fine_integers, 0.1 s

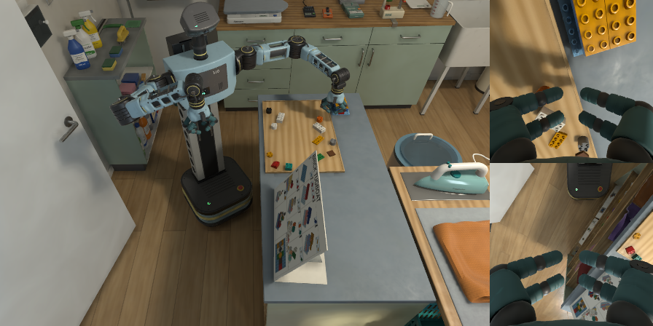R 415 -178 1145, 0 0 -100, 0 100 0, 19, tips 19 -18 109, 19 17 109, -19 17 109, -19 -17 109. L 415 551 924, -1 0 -100, 74 67 0, 19, tips 19 18 109, 19 -18 110, -19 -18 109, -19 18 109. Base. Camera 1356 -494 2037, -59 32 -75, 50 86 -3
41502,-17816,114546,-9,-31384,0,1873,1858,-1796,10871,1857,1697,10886,-1857,1730,10921,-1857,-1745,10923,41502,55107,92402,-12704,-28663,10,1947,1859,1804,10910,1857,-1763,10974,-1857,-1750,10929,-1857,1754,10896,0,0,0

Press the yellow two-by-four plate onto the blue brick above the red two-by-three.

41471,-17811,114538,-5,-31384,-4,1905,1858,-1808,10878,1857,1718,10898,-1857,1738,10912,-1857,-1753,10915,46108,47266,91597,-16139,-26963,82,2036,1858,1843,10904,1857,-1819,10975,-1857,-1803,10925,-1857,1803,10882,-16,7,2
